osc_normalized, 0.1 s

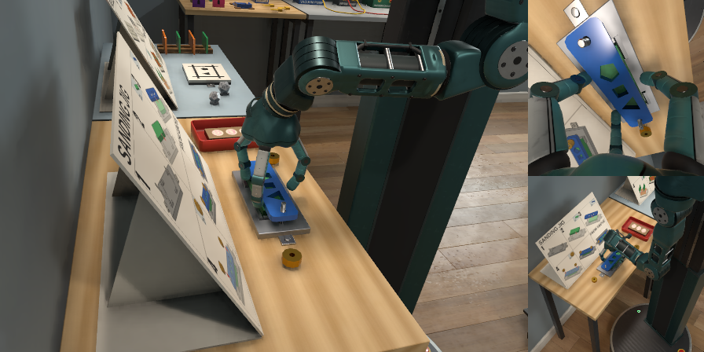R 44 -323 38, 0 0 -100, 73 69 0, 81, tips 0 -49 152, 42 24 152, -42 24 152. Base. Camera 673 -388 432, -86 8 -51, 5 100 9

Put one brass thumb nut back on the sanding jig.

[0.000, -0.001, 0.025, 0.000, 0.000, 0.000, -0.10, 0.000, 0.000, 0.000, 0.000, 0.000, 0.000, 0.000, 0.000, 0.000, 0.000, 0.000, 0.000]
